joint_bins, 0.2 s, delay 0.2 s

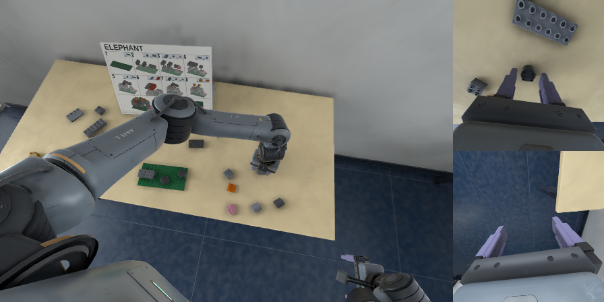R joints -15 5 7 122 20 -109 32, 330 -330 137, 0 0 -100, 84 54 0, 94. L joints 59 12 -90 62 -69 -23 -30, 483 69 36, -1 0 -100, 25 -97 0, 46. Torso joints 515. Base. Camera 205 34 863, 29 22 -93, 60 -80 0

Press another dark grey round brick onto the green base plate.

128 128 128 128 128 128 128 255 128 128 128 127 129 128 127 17 128 128 128 128
